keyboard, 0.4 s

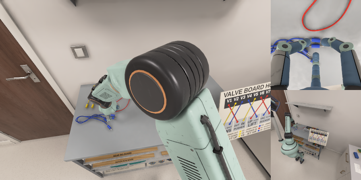R -143 604 380, 1 96 28, 84 15 -53, 34, tips 0 -22 147, 19 11 146, -27 16 149. Base. Camera 1523, 0 73 68, 100 0 0

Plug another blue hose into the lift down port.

> x5 middle 2 -1 -1
